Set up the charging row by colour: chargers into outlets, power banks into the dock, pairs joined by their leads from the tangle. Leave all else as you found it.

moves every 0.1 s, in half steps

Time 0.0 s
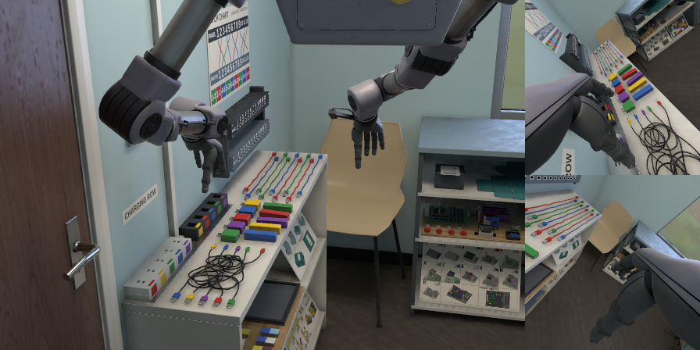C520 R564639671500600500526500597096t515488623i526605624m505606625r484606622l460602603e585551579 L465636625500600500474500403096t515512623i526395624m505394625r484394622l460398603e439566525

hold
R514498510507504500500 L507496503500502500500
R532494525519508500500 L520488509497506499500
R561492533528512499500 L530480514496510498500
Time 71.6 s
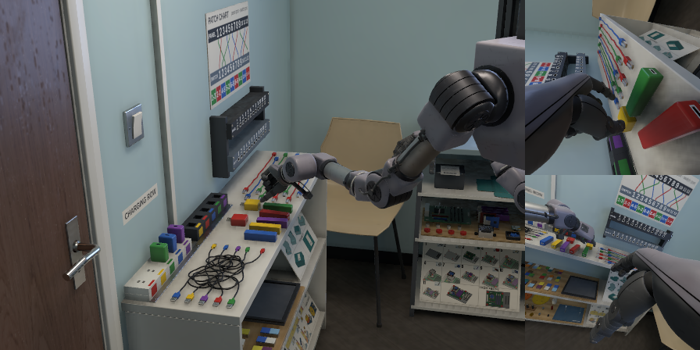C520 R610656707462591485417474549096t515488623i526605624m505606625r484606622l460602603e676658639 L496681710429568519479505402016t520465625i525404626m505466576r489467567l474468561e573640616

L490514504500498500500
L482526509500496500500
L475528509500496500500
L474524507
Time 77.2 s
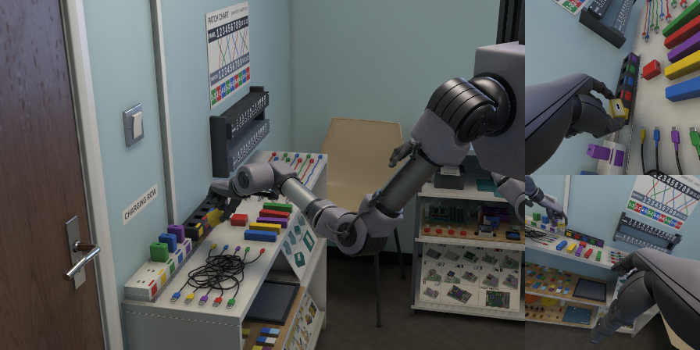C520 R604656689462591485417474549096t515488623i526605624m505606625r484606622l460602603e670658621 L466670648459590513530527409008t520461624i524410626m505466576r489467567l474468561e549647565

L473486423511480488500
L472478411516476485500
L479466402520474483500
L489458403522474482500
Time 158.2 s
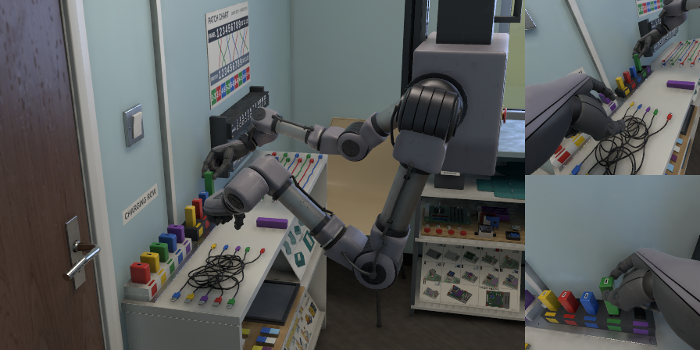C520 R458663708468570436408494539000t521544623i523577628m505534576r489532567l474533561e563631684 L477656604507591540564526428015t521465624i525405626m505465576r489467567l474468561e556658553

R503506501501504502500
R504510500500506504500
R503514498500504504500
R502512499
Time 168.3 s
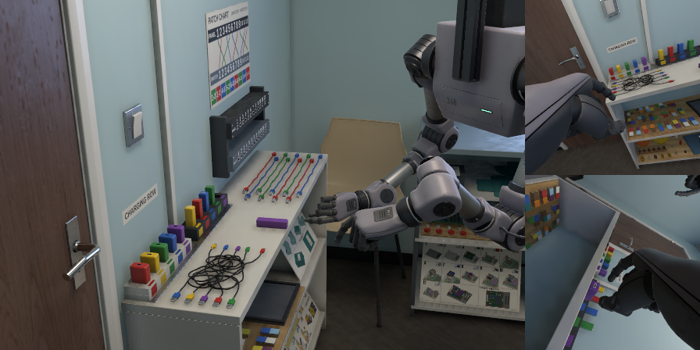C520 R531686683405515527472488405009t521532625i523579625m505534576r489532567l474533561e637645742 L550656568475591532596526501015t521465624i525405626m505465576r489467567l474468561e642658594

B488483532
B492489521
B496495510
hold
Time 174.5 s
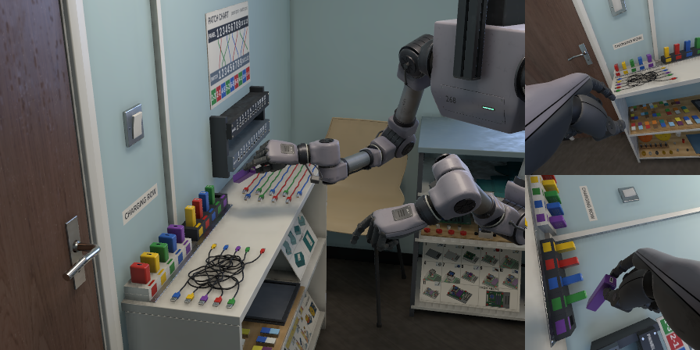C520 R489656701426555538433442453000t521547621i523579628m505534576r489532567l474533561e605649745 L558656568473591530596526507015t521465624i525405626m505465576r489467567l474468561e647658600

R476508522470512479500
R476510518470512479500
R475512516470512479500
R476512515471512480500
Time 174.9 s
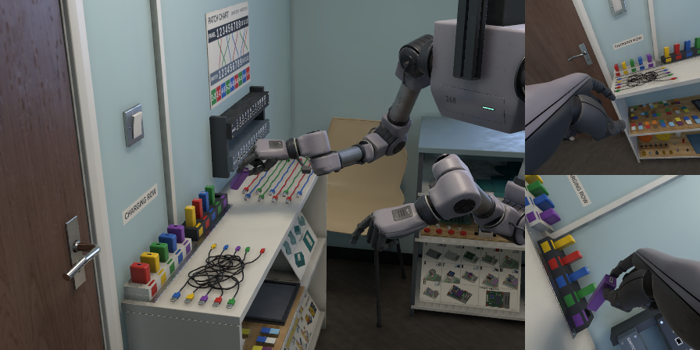C520 R485659705439574529421446471000t521547621i523579628m505534576r489532567l474533561e599648746 L558656568473591530596526507015t521465624i525405626m505465576r489467567l474468561e647658600

R475510516471514480500
R475508516471514480500
R474506519469516481500
R472504523470516483500
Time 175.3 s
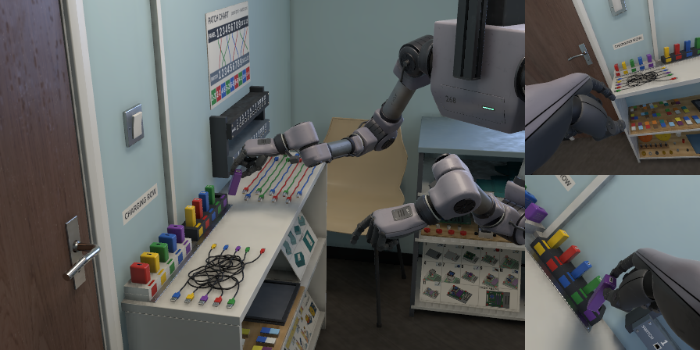C520 R480662708453586517412453492000t521547621i523579628m505534576r489532567l474533561e591644749 L558656568473591530596526507015t521465624i525405626m505465576r489467567l474468561e647658600

R471500525470518483500
R471496525473520484500
R470494528473524484500
R469492529474524485500
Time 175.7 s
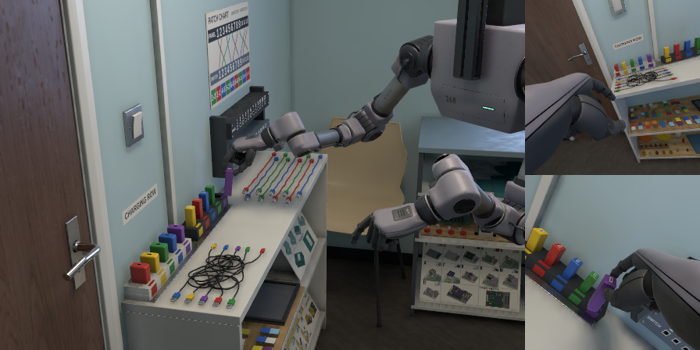C520 R474661713465594504407465514000t521547621i523579628m505534576r489532567l474533561e582638753 L558656568473591530596526507015t521465624i525405626m505465576r489467567l474468561e647658600

R470490531474524485500
R470490531475524487500
R470492531478524488500
R469498529481522488500
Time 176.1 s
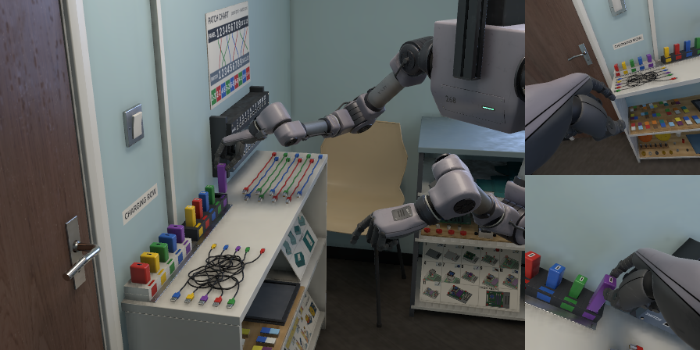C520 R468660719474596493409478535000t521547621i523579628m505534576r489532567l474533561e574632756 L558656568473591530596526507015t521465624i525405626m505465576r489467567l474468561e647658600

R466510521489514493500
R468520513496506498500
R482518504
R494506501500502500500
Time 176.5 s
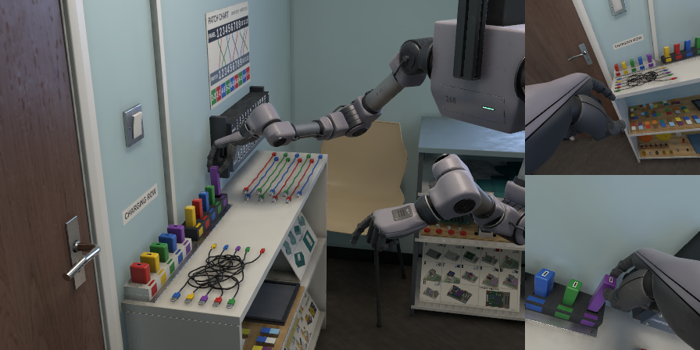C520 R463663721476597490410482540000t521547621i523579628m505534576r489532567l474533561e570633751 L558656568473591530596526507015t521465624i525405626m505465576r489467567l474468561e647658600

hold
hold
R503506501503500505500
R504512500505502508500
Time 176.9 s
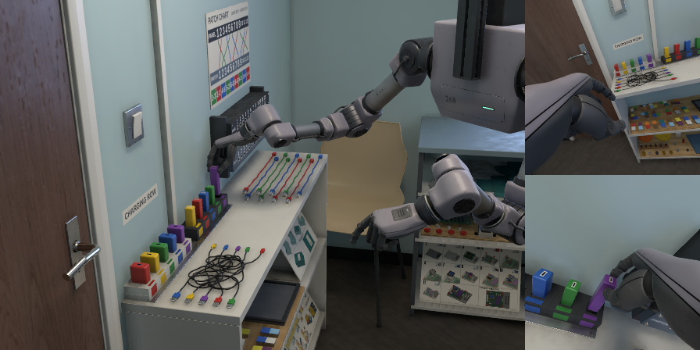C520 R462663722475596491411480540000t521547621i523579628m505534576r489532567l474533561e571634751 L557656568473591530596526507015t521465624i525405626m505465576r489467567l474468561e647658600

R504516500
R500512500502500503500
R498514501
R500516500
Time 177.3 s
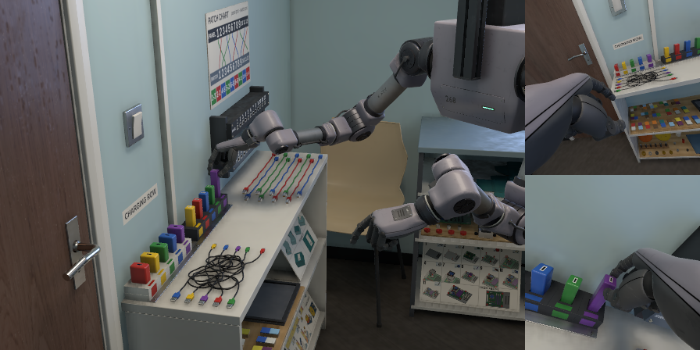C520 R463666722472596493411477540000t521547621i523579628m505534576r489532567l474533561e573637749 L558656568473591530596526507015t521465624i525405626m505465576r489467567l474468561e647658600

R500512500
hold
hold
R500498500
hold
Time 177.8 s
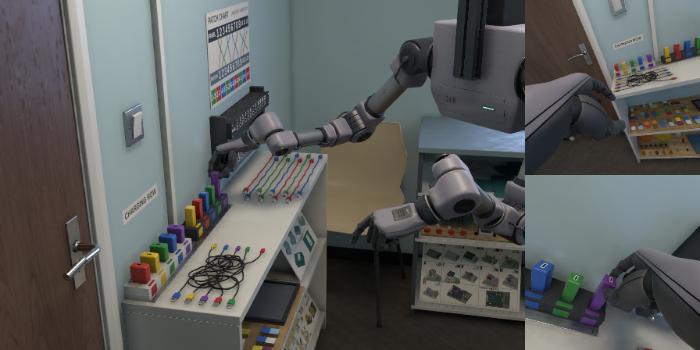C520 R463668722472596493411477540000t521547621i523579628m505534576r489532567l474533561e573637749 L558656568473591530596526507015t521465624i525405626m505465576r489467567l474468561e647658600

hold
R500510500
R500518500
R500524500
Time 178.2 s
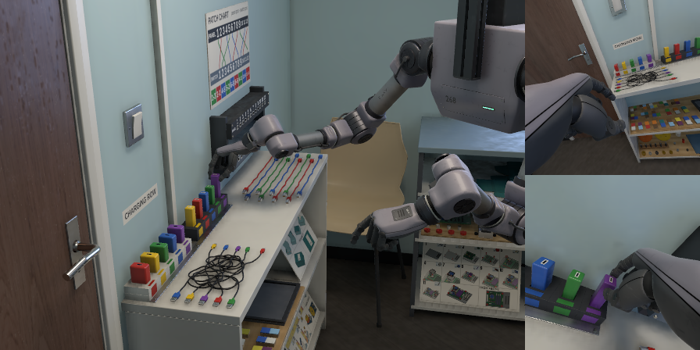C520 R463670722472596493411477540000t521547621i523579628m505534576r489532567l474533561e574638748 L558656568473591530596526507015t521465624i525405626m505465576r489467567l474468561e647658600

R500522500
R500520500
R500516500
R500510500
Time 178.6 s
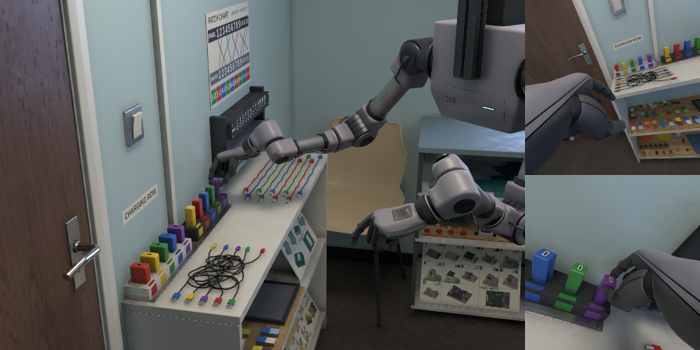C520 R463674722472596493411477540000t521547621i523579628m505534576r489532567l474533561e575640746 L558656568473591530596526507015t521465624i525405626m505465576r489467567l474468561e647658600

R500504500
hold
R500502500
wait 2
Rt500478504i501506497
Rt500461504i501511497
Rt501456503i501511496
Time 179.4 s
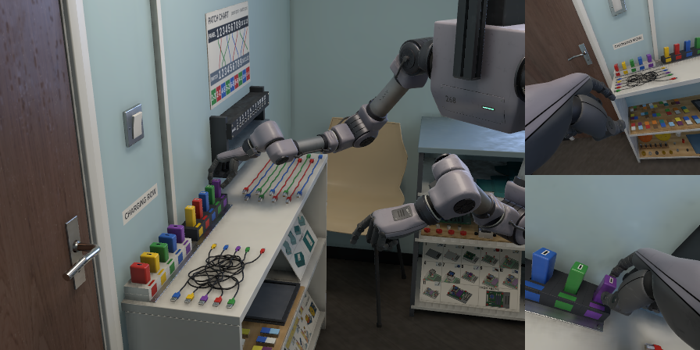C520 R463675722472596493411477540003t521540623i523580626m505534576r489532567l474533561e575640746 L558656568473591530596526507015t521465624i525405626m505465576r489467567l474468561e647658600

R500500500t499479501i500501499
Rt499510500i499493500
Rt499522500i499491501
Rt500519499
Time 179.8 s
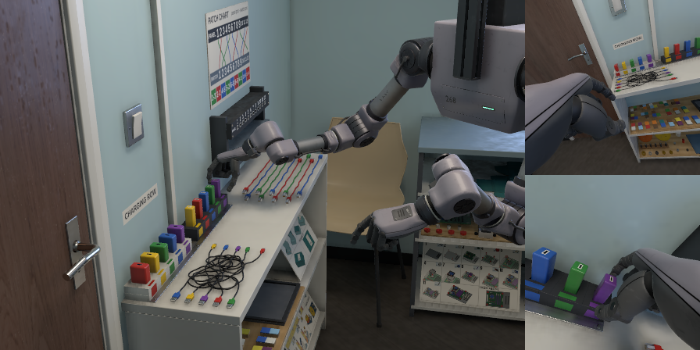C520 R463675722472596493411477540022t521521626i524582625m505534576r489532567l474533561e575640746 L558656568473591530596526507015t521465624i525405626m505465576r489467567l474468561e647658600

Rt500511499i500497501
Ri500498501
Ri500497501
hold
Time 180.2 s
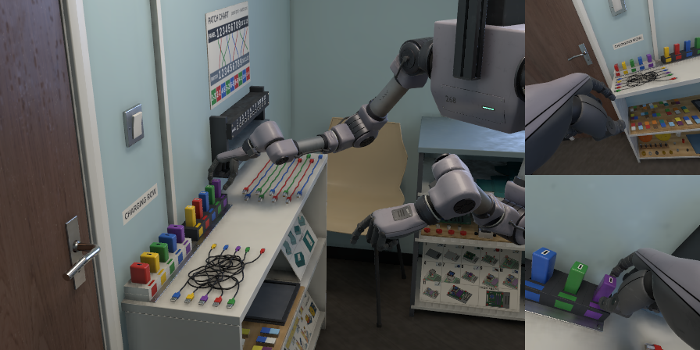C520 R463675722472596493411477540010t521531625i523579626m505534576r489532567l474533561e575640746 L558656568473591530596526507015t521465624i525405626m505465576r489467567l474468561e647658600

Ri500497500
R502496499
R511474495i500499499
R523452488i500499498
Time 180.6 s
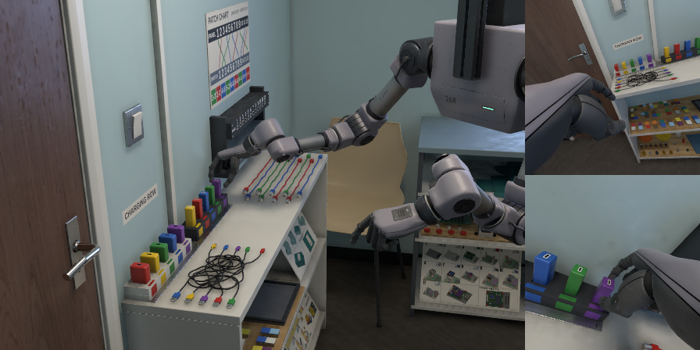C520 R464671721472596493412477540011t521532625i524582626m505534576r489532567l474533561e575640747 L557656568473591530596526507015t521465624i525405626m505465576r489467567l474468561e647658600

R538448481
R546460476
R532480483499500498500i500501501
hold
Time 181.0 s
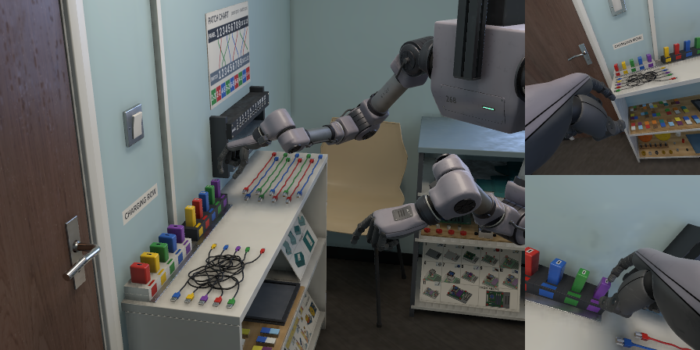C520 R471664717472596493412477541009t521532625i523578625m505534576r489532567l474533561e577636752 L558656568473591530596526507015t521465624i525405626m505465576r489467567l474468561e647658600

Ri500501501
hold
R500500500
Rt500496500i499493500
Ri499486500
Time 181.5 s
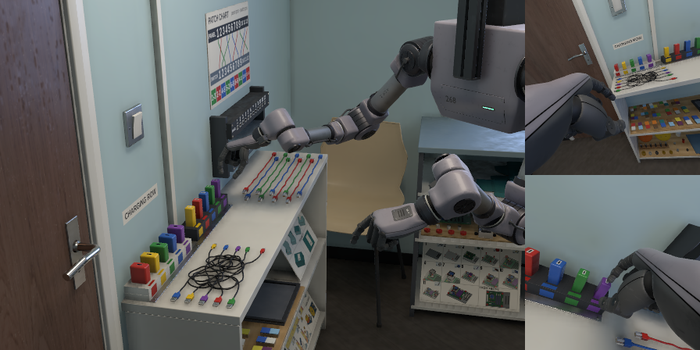C520 R471664717472596493411477541009t521530625i523575625m505534576r489532567l474533561e577636753 L558656568473591530596526507015t521465624i525405626m505465576r489467567l474468561e647658600

hold
hold
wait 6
Lt500501501i500499500
Lt498511502i500497500m500499500
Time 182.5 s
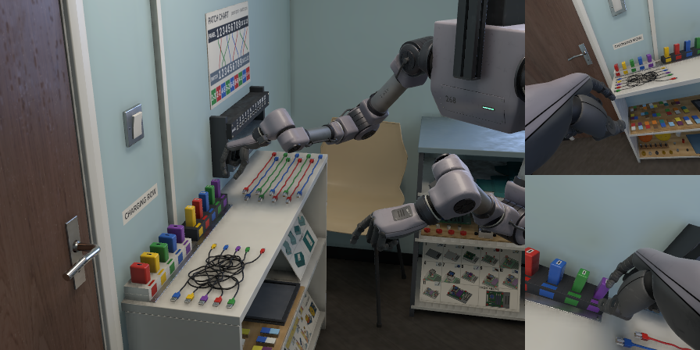C520 R471664717472596493411477540007t521528625i522565625m505534576r489532567l474533561e577636753 L558656568473591530596526507017t521466625i525404626m505465576r489467567l474468561e647658600

Lt497527502i501494499m500496500r500498500l500499499
Lt495539499i501492499m500493499r500495499l499497499
Lt496535496m500494500r499494499l499496499
Lm500496500r500495499
